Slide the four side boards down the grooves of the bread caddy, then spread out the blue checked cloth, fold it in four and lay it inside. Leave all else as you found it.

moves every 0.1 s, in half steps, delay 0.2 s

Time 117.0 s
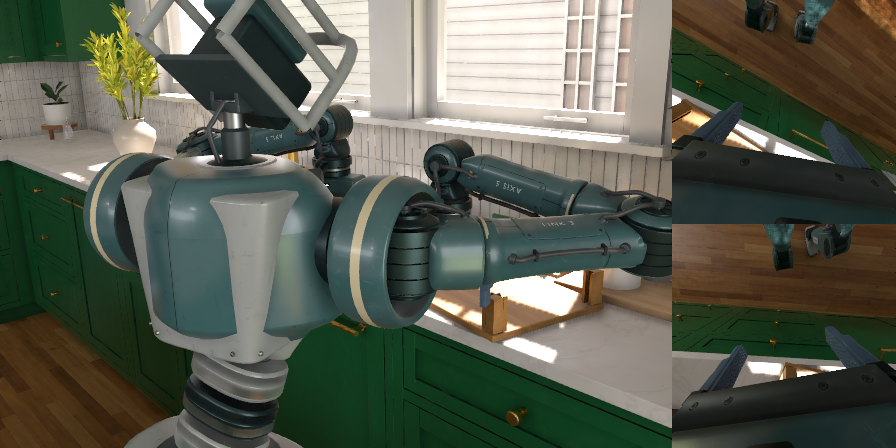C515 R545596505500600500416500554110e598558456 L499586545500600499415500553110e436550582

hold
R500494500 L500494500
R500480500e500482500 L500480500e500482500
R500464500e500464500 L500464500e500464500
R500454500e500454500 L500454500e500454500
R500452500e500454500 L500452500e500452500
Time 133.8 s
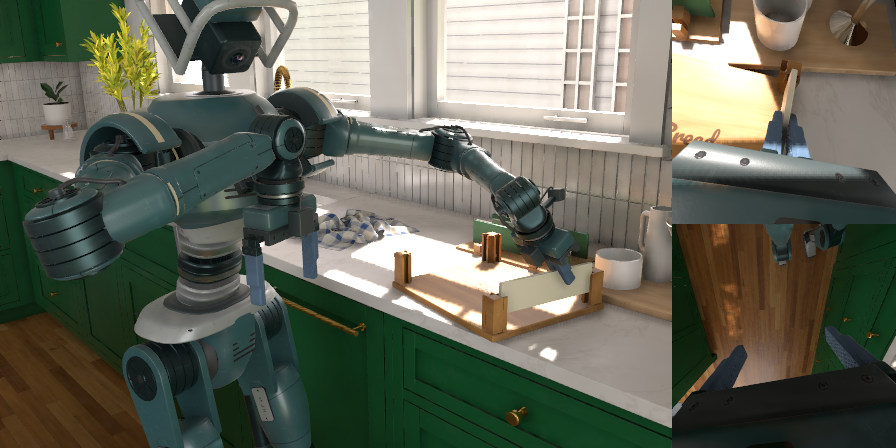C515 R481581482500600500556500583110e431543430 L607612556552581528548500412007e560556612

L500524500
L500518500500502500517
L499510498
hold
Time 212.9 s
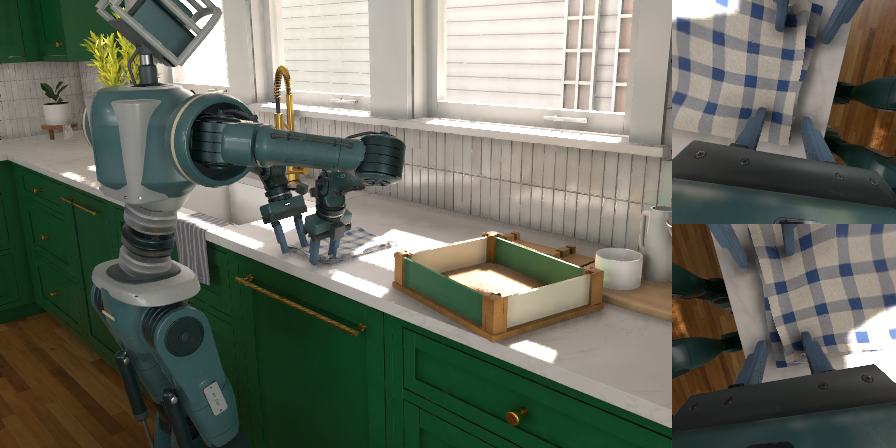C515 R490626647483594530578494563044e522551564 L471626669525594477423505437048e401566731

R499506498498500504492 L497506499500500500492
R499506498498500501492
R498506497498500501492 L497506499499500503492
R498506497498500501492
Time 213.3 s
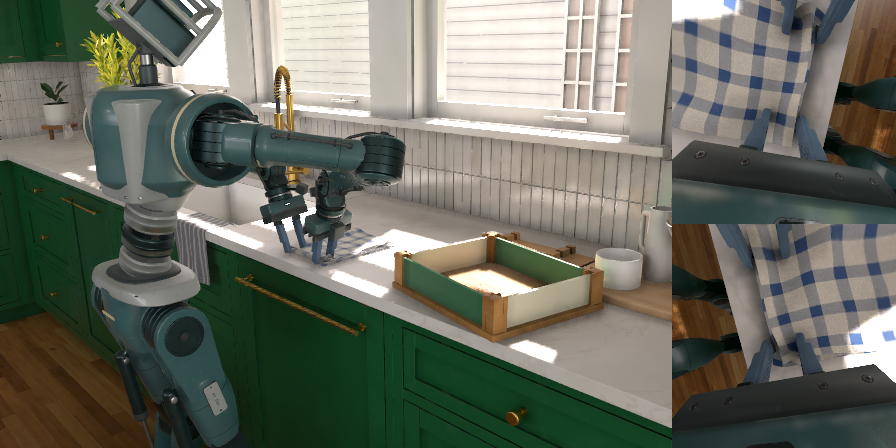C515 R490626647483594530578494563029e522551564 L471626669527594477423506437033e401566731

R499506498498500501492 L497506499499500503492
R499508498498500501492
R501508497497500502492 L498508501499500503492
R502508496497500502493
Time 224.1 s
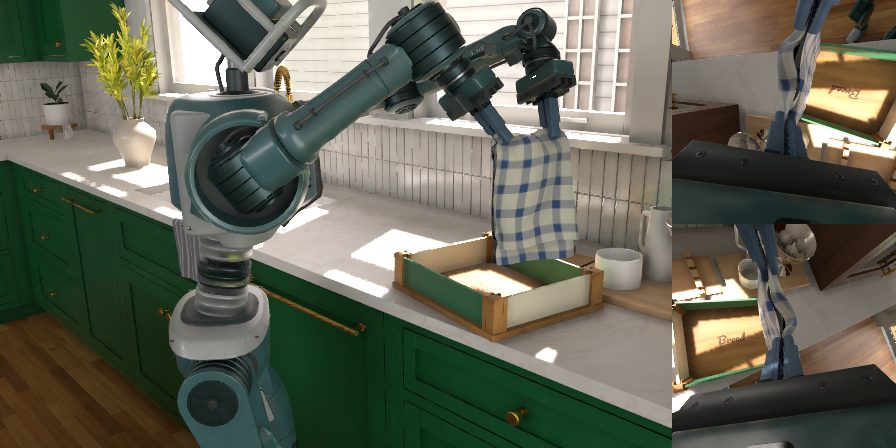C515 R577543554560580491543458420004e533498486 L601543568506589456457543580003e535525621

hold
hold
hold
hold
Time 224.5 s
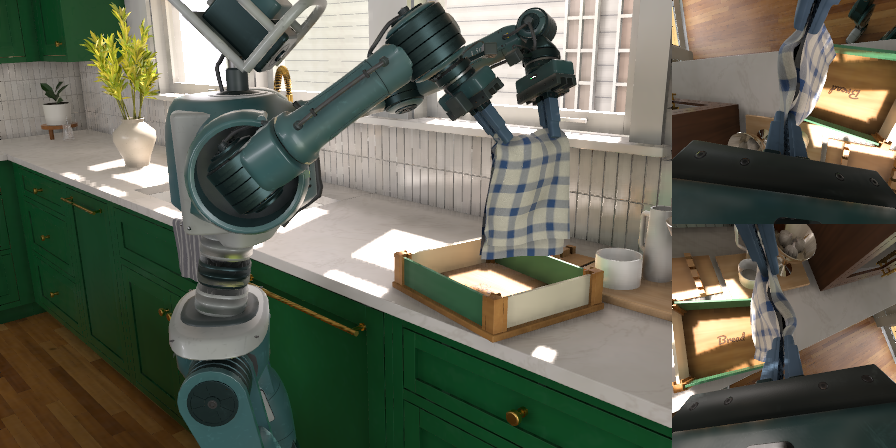C515 R577543554560580491543458420004e533498486 L601543568506589456457543580003e535525621

hold
hold
hold
hold
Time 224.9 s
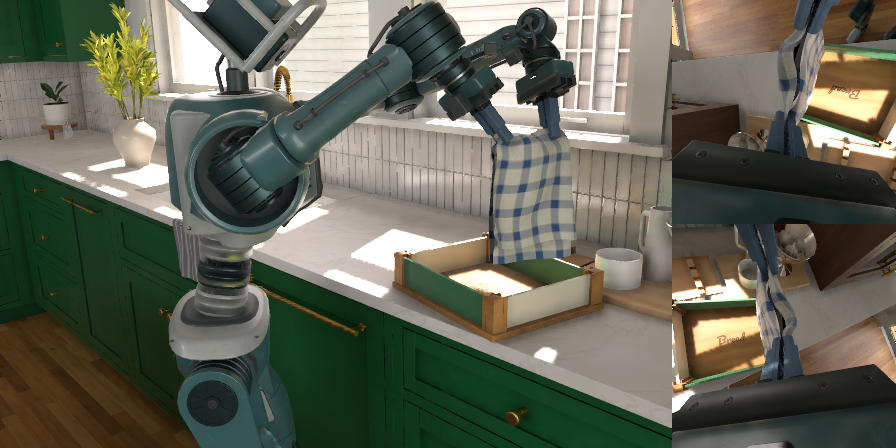C515 R577543554560580491543458420004e533498486 L601543568506589456457543580003e535525621

hold
hold
hold
hold
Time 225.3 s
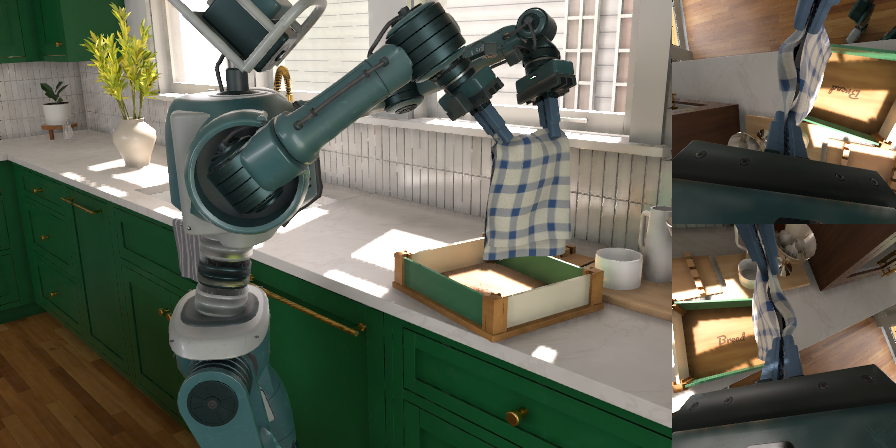C515 R577543554560580491543458420004e533498486 L601543568506589456457543580003e535525621

hold
hold
hold
hold
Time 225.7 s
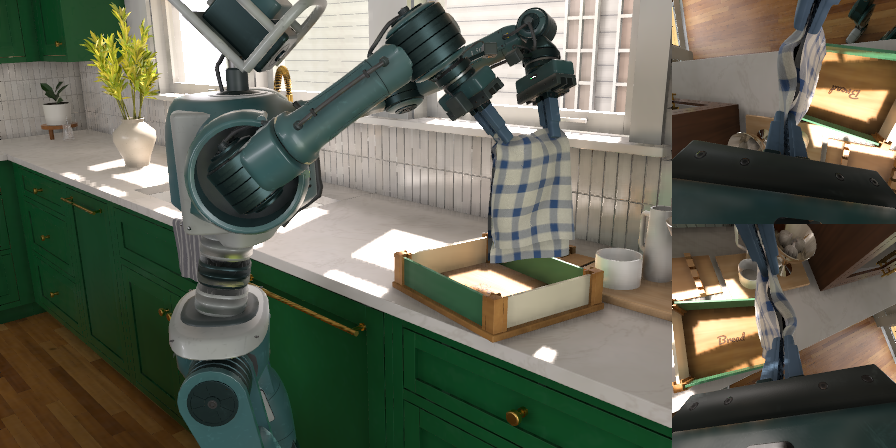C515 R577543554560580491543458420004e533498486 L601543568506589456457543580003e535525621

hold
hold
hold
hold
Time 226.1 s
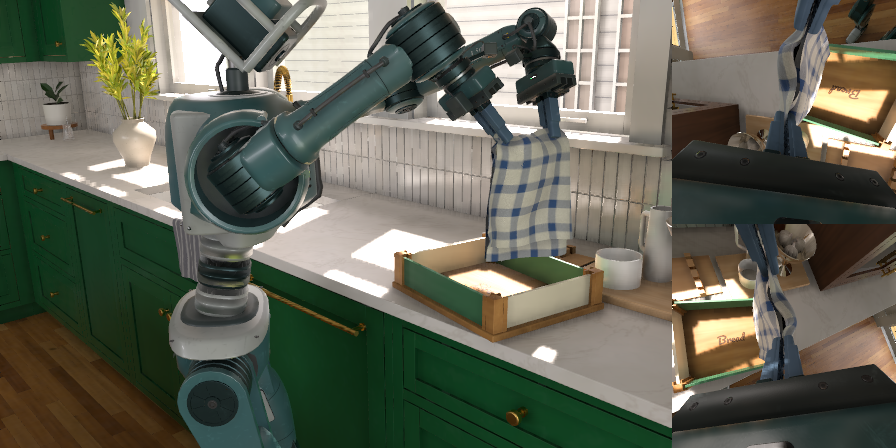C515 R577543554560580491543458420004e533498486 L601543568506589456457543580003e535525621

hold
hold
hold
hold
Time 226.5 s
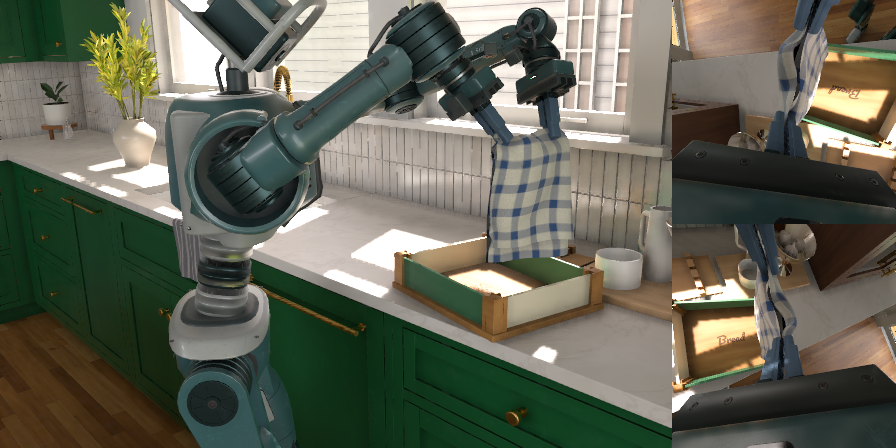C515 R577543554560580491543458420004e533498486 L601543568506589456457543580003e535525621

hold
R498530504502498496500 L501532504502498496500
R498562508504496492500 L502562506504496492500
R502572503504496492500 L505574504504496492500
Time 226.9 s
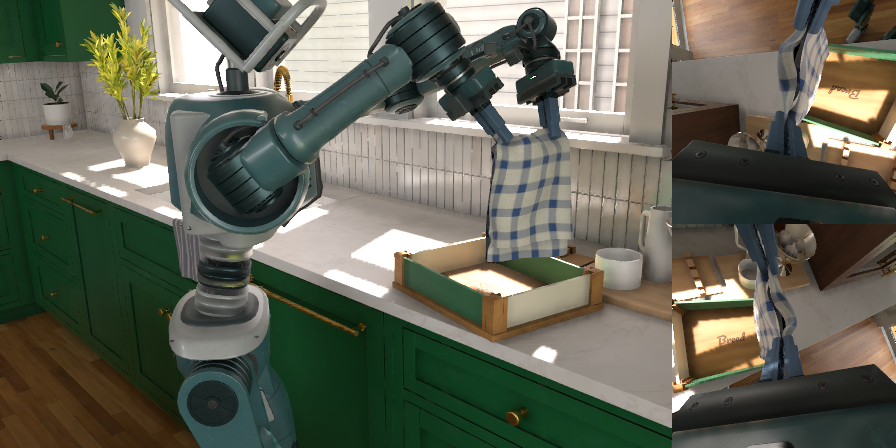C515 R577545555561579492543458420004e533498486 L601546568507590456457542580003e535526623

R504568495504498495500 L508568497503498493500
R503564491 L508564490502498496500
R503560491502500499500 L505562489
R496556508501500502500 L496558508502500503500
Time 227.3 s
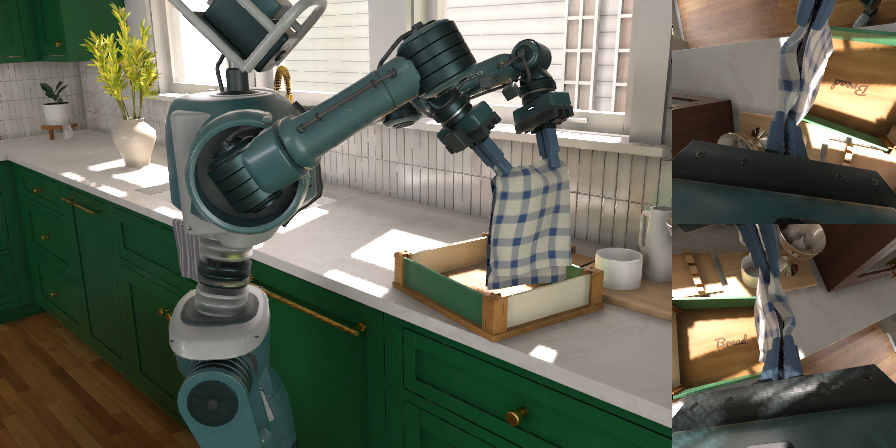C515 R578562554564576495543458420004e537505485 L602563567512590459457542580003e536535628

R485554524503500505500 L487554528503502505500
R476554540507502507500e514522536 L479554541506502506500
R474558544508502509500e514524539 L477556544508502509500
R473562547509502513500 L476560547511502512500
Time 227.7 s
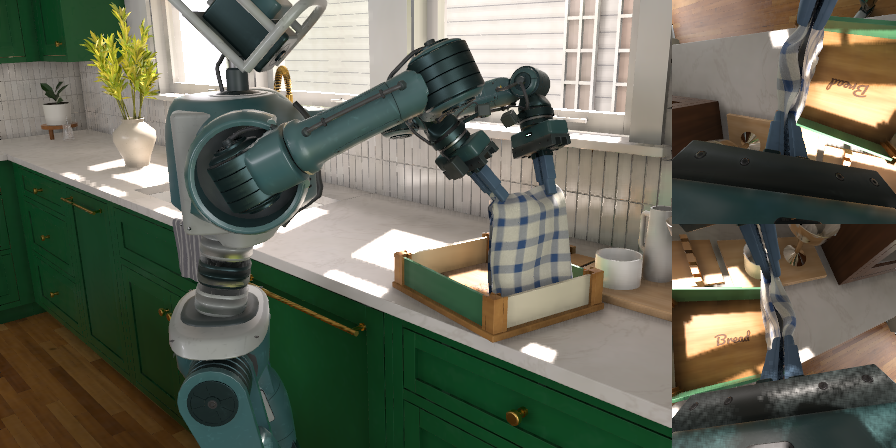C515 R574574560561579497544463418004e540510489 L599575573508592462456538582003e534542633

R473566549513500516500 L473564549513502516500
R471566550514500517500 L472566552514502517500
R471566550514502517500 L472564552514502517500
R470566552513502516500 L472564552513502516500
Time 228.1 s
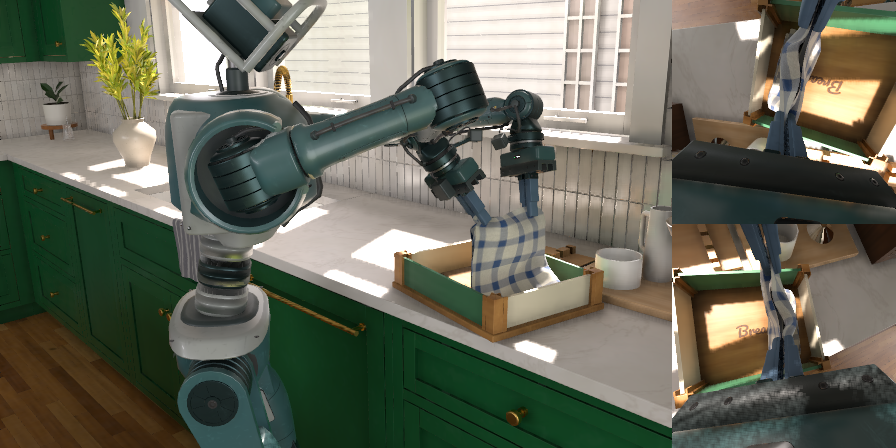C515 R570587569553585503546473415004e544519497 L594587582498595469454527585003e532547639

R470566552513502516500 L473564549513502516500
R471564550514502517500 L473564549514502517500
R472564548514500517500 L473564549514502517500
R470564549513500516500e501548531 L472564552513502516500
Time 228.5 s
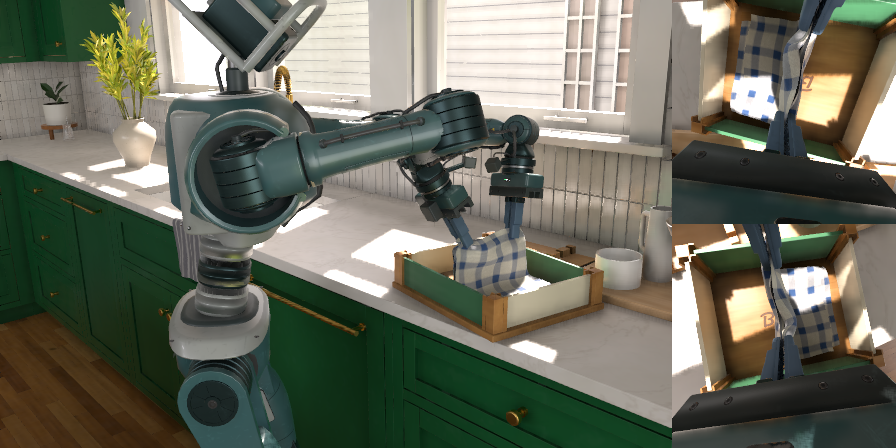C515 R563601581543590510547488413004e546530504 L588602594486597479453512587003e530552642

R471562550513502516500e498542533 L474560551512502514500
R477550542e496538527 L477550542508500509500
R481538529503500505500e496530527 L482538531505500504500
R483530526 L486532526
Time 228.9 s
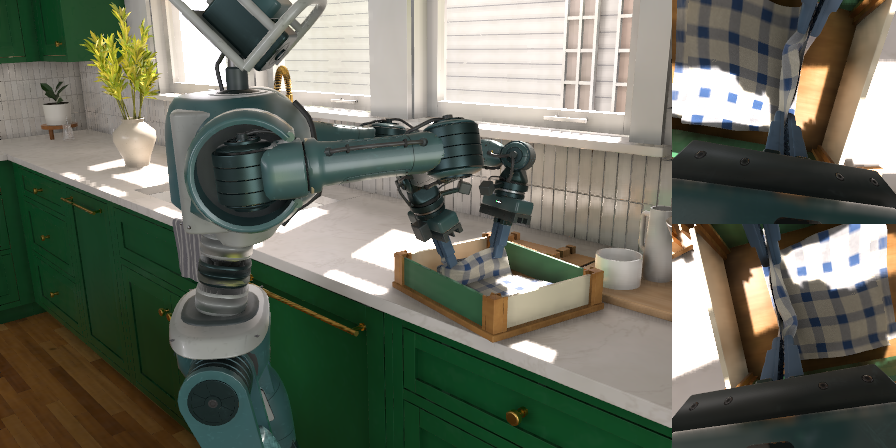C515 R558615591534593517547499412004e546540511 L583615604476596486453501588003e528557644

R487526523500500500528 L489526524500500500529
R491518516 L493518514
L498506504
L499500498
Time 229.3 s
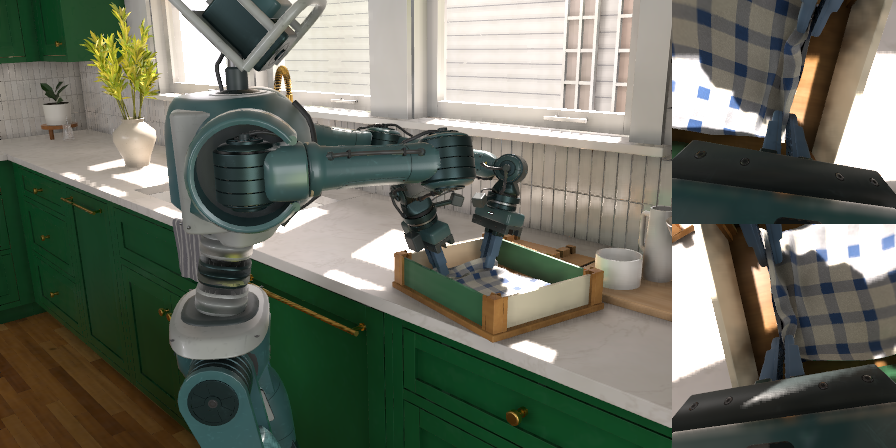C515 R555620596533593517547500412018e544544517 L580620609476596487453500588021e526559647

hold
hold
hold
hold
hold
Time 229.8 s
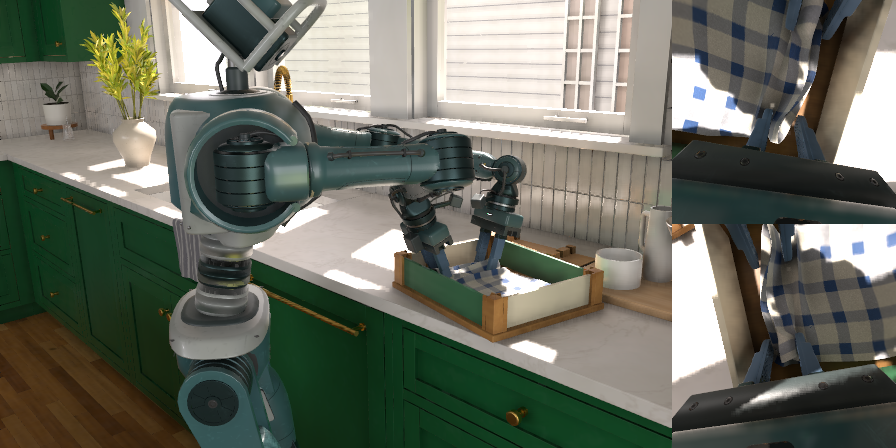C515 R555620596533593517547500412032e544544517 L580620609476596487453500588032e526559647

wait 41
R500494500 L500494500
R500462500502500496500 L501462502501500497500
R500428500504500495528 L501428502503500493528
R498412497504500495500 L503412498504500492500
R501412490503500493500 L508412494504500495500
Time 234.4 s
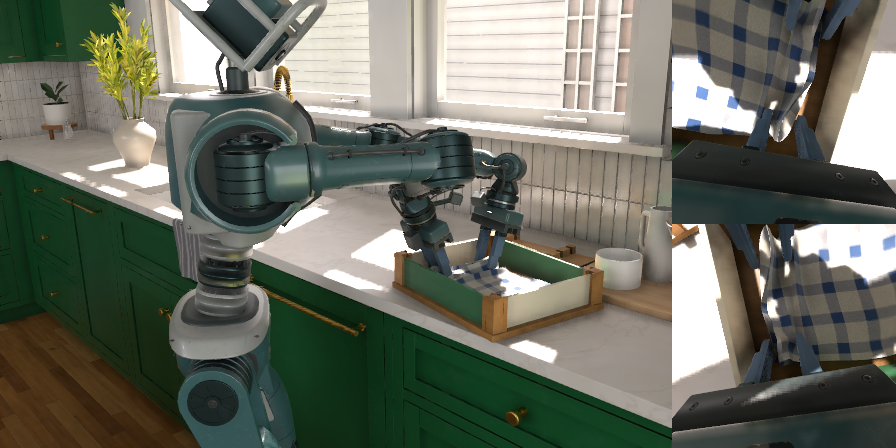C515 R555614596534592518547500412032e545539515 L580615609477597488453500588032e526555649

R504412473503500491500 L522412483504500492500
R504410456505500489500e501440444 L535412474506500491500
R505410446506500491500e497440435 L543410467506500491500
R504412445506500491500 L544414466505500489500
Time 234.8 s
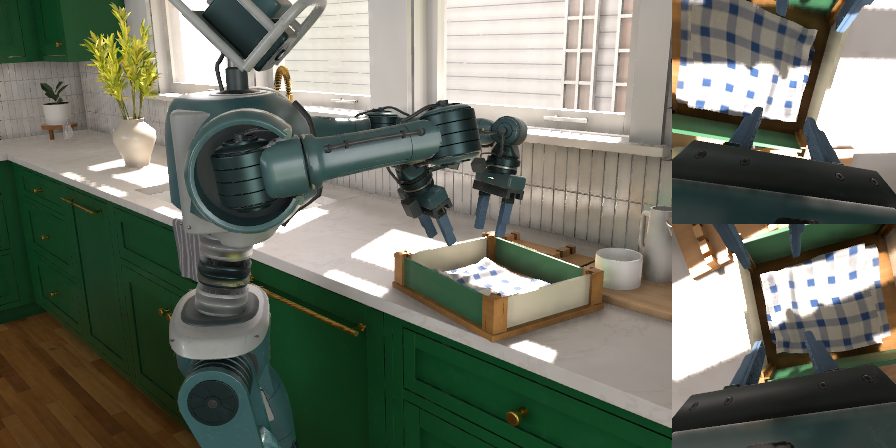C515 R555595592540589521547500412060e545527507 L583595607483598491453500588060e528546647

R505428453504500492500 L539428472504500492500
R503446464501500494500 L529446478503500493500
R503466479501500497500 L517466486
R502482489501500497500 L510482493501500497500
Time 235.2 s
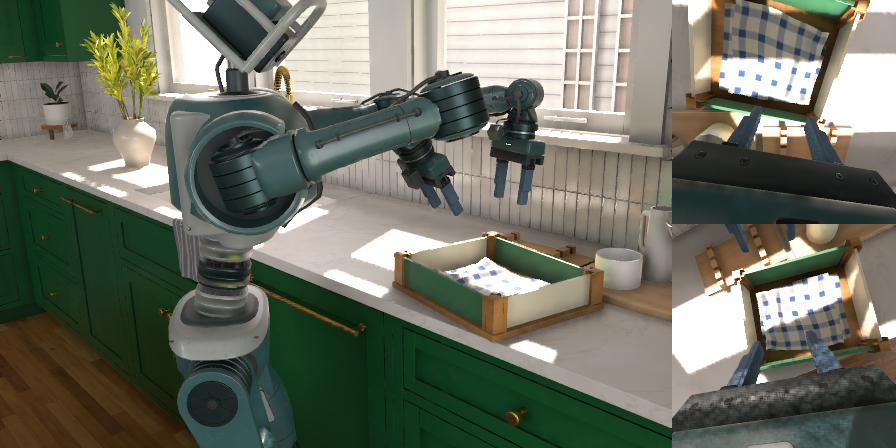C515 R556577580546585525547501412060e544518494 L592578600489599495453500588060e533537636

R501492494 L506492498
hold
hold
hold
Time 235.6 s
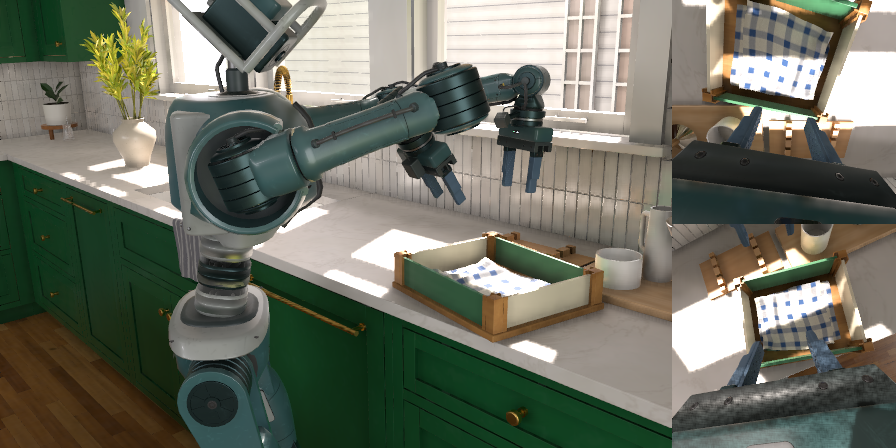C515 R556573578547585525547500412060e543517492 L594574598491599495453500588060e534535634

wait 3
R499500503 L499500503
hold
L500500500
hold
hold
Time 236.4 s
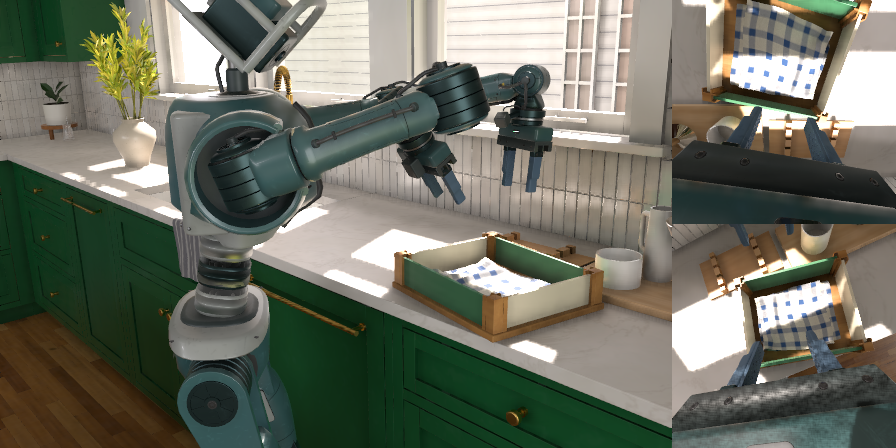C515 R556573578547585525547500412060e543517492 L594574599491599495453500588060e534535635

hold
hold
hold
hold
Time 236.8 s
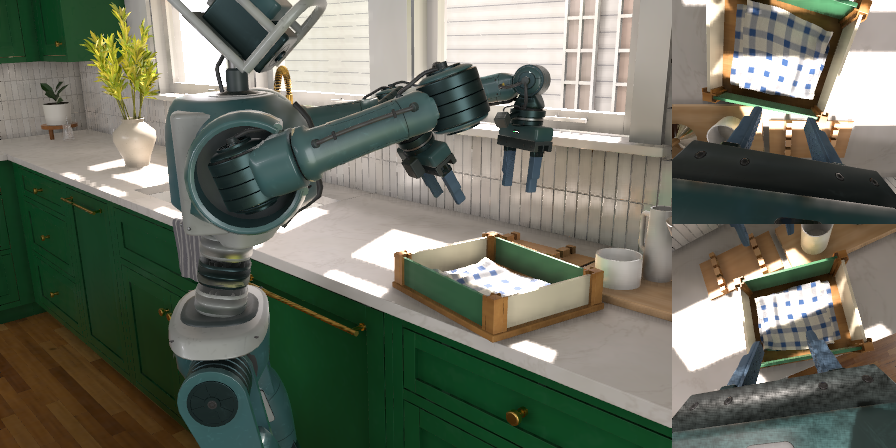C515 R556573578547585525547500412060e543517492 L594574599491599495453500588060e534535635

hold
hold
hold
hold
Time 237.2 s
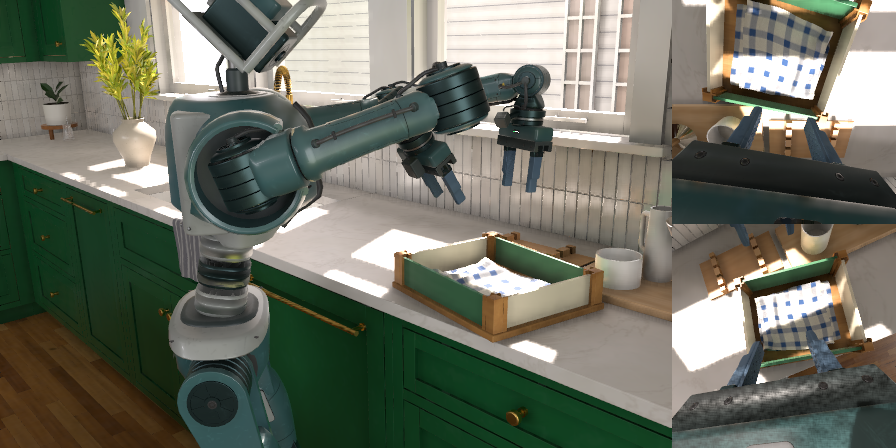C515 R556573578547585525547500412060e543517492 L594574599491599495453500588060e534535634

done
